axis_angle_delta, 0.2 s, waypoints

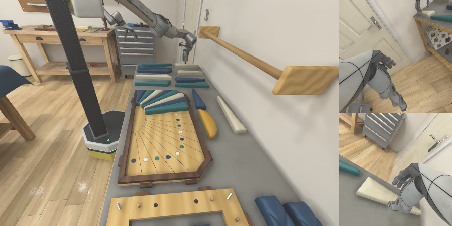R 754 -206 879, 0 1 -100, 56 83 0, 48, tips 13 19 134, 25 83 136, 7 83 135, -12 84 132. L 481 399 974, 0 0 -100, -91 42 0, 104, tips 9 10 133, 25 -112 135, 6 -113 135, -11 -113 131. Base. Camera -171 -1232 1296, 48 63 -61, 82 -58 5

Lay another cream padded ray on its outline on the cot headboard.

right position: 0.1 0.0 -3.4; rotation: -0.12 -0.18 -0.98 0.6; gripper: 3.7; thumb: 0.1 0.6 0.0; index: 0.0 -0.6 0.0; middle: 0.0 -0.6 0.0; ring: 0.0 -0.9 0.0
left position: 0.0 -0.1 0.0
base: 0.0 0.0 0.0
